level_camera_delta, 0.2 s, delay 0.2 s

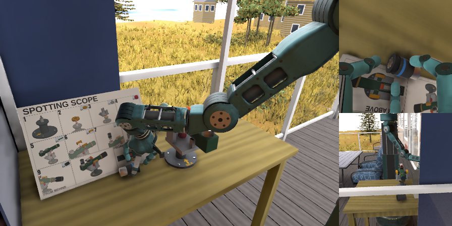R -104 545 641, -24 96 13, -87 -15 -48, 59, tips 0 -38 152, 33 19 152, -33 19 152. Base. Camera 589, 2 46 89, 100 -4 0

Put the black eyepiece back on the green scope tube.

R497520501500500500499t500500500i500500500m500500500 B500500500
